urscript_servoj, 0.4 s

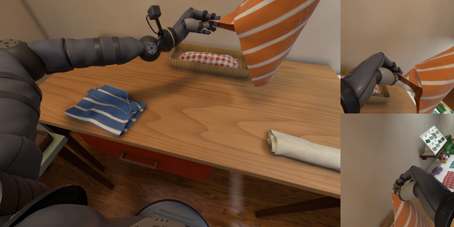R joints 134 31 -79 84 56 -95 125, 591 -168 1414, 84 34 -43, 43 -90 12, 0, tips 14 43 122, 18 55 126, 4 58 126, -13 50 122, -27 52 109. L joints 93 42 -98 98 122 20 43, 645 16 1103, 17 -99 -1, -93 -16 -33, 0, tips 15 -41 125, 22 -52 126, 3 -50 126, -13 -47 122, -28 -49 109. Torso joints 582. Base. Head 15 52. Camera 123 19 1287, 60 16 -79, 26 -97 0
servoj([2.3445, 0.5354, -1.3741, 1.4616, 0.9800, -1.6622, 2.1847]) # right
rq_move(255) # right
set_thumb([0.014, 0.043, 0.122]) # right
set_index([0.018, 0.055, 0.126]) # right
set_middle([0.004, 0.058, 0.126]) # right
set_ring([-0.013, 0.050, 0.122]) # right
set_little([-0.027, 0.052, 0.109]) # right
servoj([1.6170, 0.7404, -1.7119, 1.7068, 2.1241, 0.3556, 0.7554]) # left
rq_move(255) # left
set_thumb([0.015, -0.041, 0.125]) # left
set_index([0.022, -0.052, 0.126]) # left
set_middle([0.003, -0.050, 0.126]) # left
set_ring([-0.013, -0.047, 0.122]) # left
set_little([-0.028, -0.049, 0.109]) # left
set_torso([0.582])
set_base([0.000, 0.000, 0.0000])
set_head([0.2606, 0.9070])

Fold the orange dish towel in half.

servoj([2.2969, 0.6472, -1.3292, 1.5410, 1.0223, -1.5513, 2.0730]) # right
set_thumb([0.019, 0.064, 0.112]) # right
set_index([0.019, 0.040, 0.119]) # right
set_middle([0.004, 0.048, 0.122]) # right
servoj([1.6816, 0.8231, -1.6671, 1.7096, 1.9891, 0.1367, 0.7708]) # left
set_thumb([0.018, -0.071, 0.110]) # left
set_index([0.019, -0.032, 0.117]) # left
set_middle([0.004, -0.041, 0.121]) # left
set_base([0.000, 0.000, -0.0001])
